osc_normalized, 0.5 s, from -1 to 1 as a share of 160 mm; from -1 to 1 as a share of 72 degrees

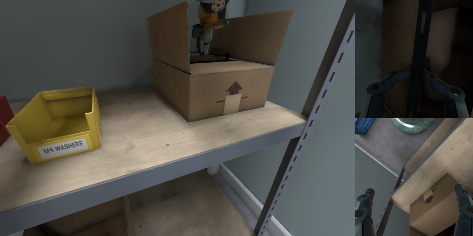R 358 -6 257, 0 0 -100, 0 100 0, 83, tips 0 -50 96, 0 49 97. L 651 168 142, 65 30 -70, -50 -53 -69, 6, tips 0 9 96, 0 -8 96. Camera 127 35 184, 82 33 -46, 37 -93 0

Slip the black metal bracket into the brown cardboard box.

[0.000, 0.000, 0.000, 0.000, 0.000, 0.000, -1.00, 0.000, 0.000, 0.000, 0.000, 0.000, 0.000, -0.050, -0.048, -0.116, -0.162, 0.166, 0.001, 0.64, 0.000, 0.014, 0.001, 0.000, -0.006, 0.003]
